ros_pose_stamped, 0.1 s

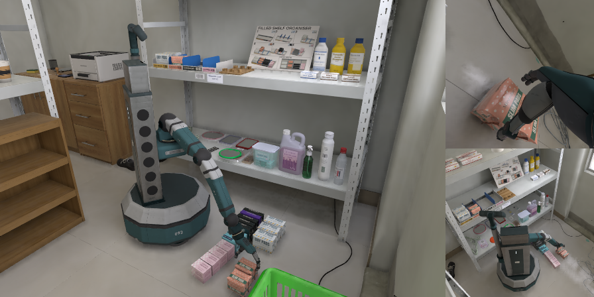R 261 -632 97, -15 -9 -98, 51 -86 0, 96, tips 15 -19 119, 22 113 120, 4 113 122. Base. Camera -311 -1660 1253, 36 84 -40, 92 -40 -1
pose: {position: {x: 0.2612, y: -0.6316, z: 0.0966}, orientation: {x: 0.961, y: 0.261, z: -0.085, w: 0.024}}
gripper: {position: 0.0960}
thumb: {thumb_x: 0.0153, thumb_y: -0.0194, thumb_z: 0.1195}
index: {index_x: 0.0215, index_y: 0.1127, index_z: 0.1201}
middle: {middle_x: 0.0041, middle_y: 0.1130, middle_z: 0.1216}
base: {forward: 0.0000, left: 0.0000, turn_left: 0.000}

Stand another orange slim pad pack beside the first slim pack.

pose: {position: {x: 0.2612, y: -0.6316, z: 0.0767}, orientation: {x: 0.961, y: 0.261, z: -0.085, w: 0.024}}
gripper: {position: 0.0955}
base: {forward: 0.0001, left: 0.0000, turn_left: 0.000}
